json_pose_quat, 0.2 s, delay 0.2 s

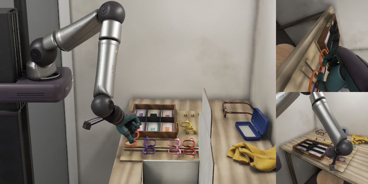R 434 -207 45, 55 -1 -84, 6 100 3, 9, tips 18 30 106, 18 63 108, 6 43 69, -10 40 61, -21 40 55. Base. Camera 469 -1728 731, -1 95 -31, 100 1 -1
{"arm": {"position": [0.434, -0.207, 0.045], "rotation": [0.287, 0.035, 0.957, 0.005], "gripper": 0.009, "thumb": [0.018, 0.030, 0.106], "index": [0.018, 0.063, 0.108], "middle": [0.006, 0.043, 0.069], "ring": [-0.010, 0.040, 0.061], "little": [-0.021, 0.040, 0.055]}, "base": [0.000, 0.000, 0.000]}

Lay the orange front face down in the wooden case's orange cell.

{"arm": {"position": [0.496, -0.135, 0.078], "gripper": 0.006, "thumb": [0.018, 0.031, 0.105], "index": [0.019, 0.059, 0.106], "middle": [0.006, 0.044, 0.066], "ring": [-0.010, 0.041, 0.059], "little": [-0.021, 0.041, 0.053]}}
